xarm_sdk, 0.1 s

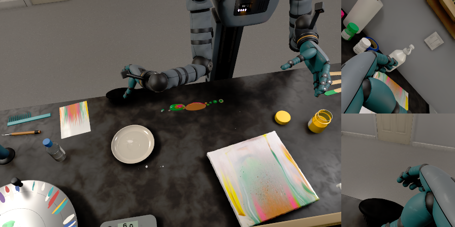R 232 -492 84, -13 -58 -80, -99 2 14, 84, tips 15 -3 124, 21 96 125, 4 96 125, -12 97 122, -27 96 106. L 453 45 255, 61 -79 -12, -78 -62 9, 96, tips 15 12 123, 21 -106 124, 4 -106 125, -13 -107 122, -28 -104 102. Camera 903 -380 841, -56 4 -83, 14 99 -5
right.set_servo_cartesian([232.4, -492.2, 84.1, 169.9, -35.5, -85.3])
right.set_gripper_position(743)
right.move_thumb(15.2, -2.6, 124.3)
right.move_index(21.0, 96.2, 124.9)
right.move_middle(4.1, 96.4, 125.3)
right.move_ring(-12.4, 97.1, 121.7)
right.move_little(-27.2, 96.1, 106.5)
left.set_servo_cartesian([453.0, 44.7, 255.4, 142.7, -81.4, -14.8])
left.set_gripper_position(850)
left.move_thumb(15.0, 12.0, 123.1)
left.move_index(21.1, -105.6, 124.2)
left.move_middle(4.0, -106.2, 125.3)
left.move_ring(-12.6, -106.9, 121.5)
left.move_little(-28.1, -104.4, 102.2)

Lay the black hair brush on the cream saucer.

right.set_servo_cartesian([232.2, -494.0, 70.8, 169.8, -35.5, -85.3])
right.set_gripper_position(652)
right.move_thumb(15.2, 2.5, 124.3)
right.move_index(21.0, 89.2, 124.9)
right.move_middle(4.1, 91.4, 125.3)
right.move_ring(-12.4, 92.1, 121.7)
right.move_little(-27.6, 90.8, 108.6)
left.set_servo_cartesian([453.1, 44.9, 255.4, 142.5, -81.5, -14.6])
